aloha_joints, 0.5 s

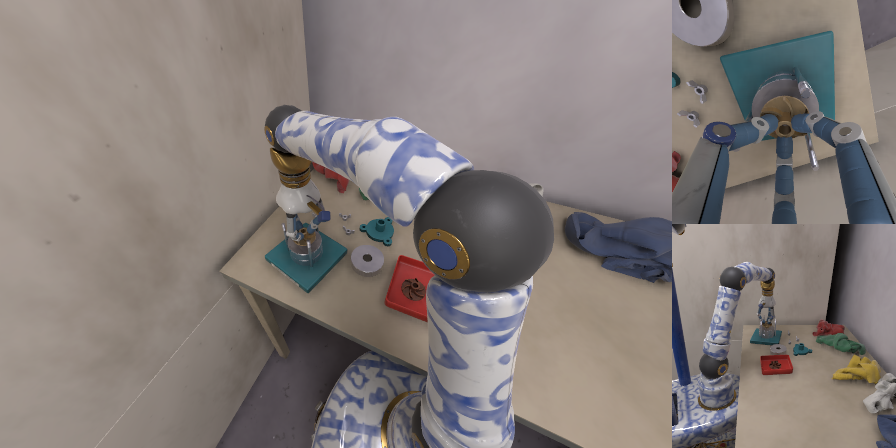R joints -29 16 16 88 -5 76 -62, 396 298 111, 1 0 -100, -31 95 0, 15, tips 0 -15 146, 14 9 146, -12 8 146. Torso joints 350. Base. Camera 19 163 554, 67 10 -73, 15 -99 0
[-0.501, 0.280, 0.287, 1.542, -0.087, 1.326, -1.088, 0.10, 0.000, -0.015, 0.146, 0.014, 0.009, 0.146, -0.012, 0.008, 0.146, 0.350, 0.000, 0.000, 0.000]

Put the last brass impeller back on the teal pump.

[-0.499, 0.285, 0.286, 1.571, -0.089, 1.292, -1.088, 0.00, 0.000, -0.004, 0.140, -0.002, 0.000, 0.137, 0.002, 0.000, 0.138, 0.350, 0.000, 0.000, 0.000]
